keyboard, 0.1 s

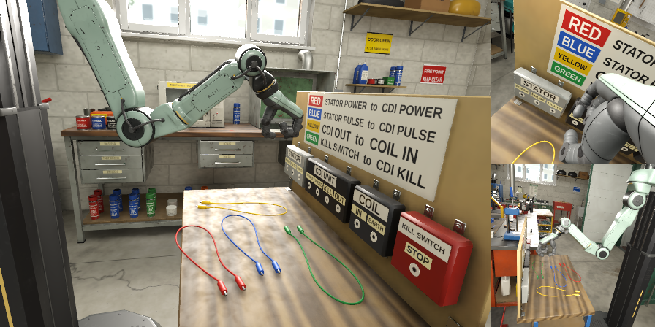R 111 143 838, -6 97 25, 97 0 24, 13, tips 23 34 129, 23 79 131, 8 52 90, -13 48 79. Base. Camera 395, 1 26 97, 100 -4 0

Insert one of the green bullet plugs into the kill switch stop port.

> x1 B 0 0 -0.8
